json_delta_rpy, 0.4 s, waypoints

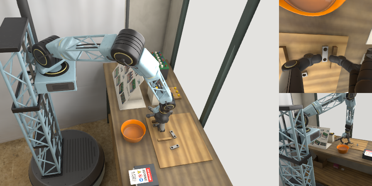R 657 -195 31, -1 21 -98, -2 98 21, 19, tips 0 -22 158, 30 125 157, 0 20 161, -30 119 162. Base. Camera 257 -1061 1168, 20 70 -68, 98 -21 8

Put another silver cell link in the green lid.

{"arm": {"position": {"x": -0.2, "y": 1.3, "z": -9.2}, "rotation": {"roll": -0.1, "pitch": 0.0, "yaw": 0.0}, "grip": 0.12, "thumb": {"thumb_x": 0.0, "thumb_y": 0.9, "thumb_z": 0.0}, "index": {"index_x": 0.0, "index_y": -0.8, "index_z": 0.5}, "middle": {"middle_x": 0.0, "middle_y": -0.8, "middle_z": -0.2}, "ring": {"ring_x": 0.0, "ring_y": 5.6, "ring_z": -5.6}}}
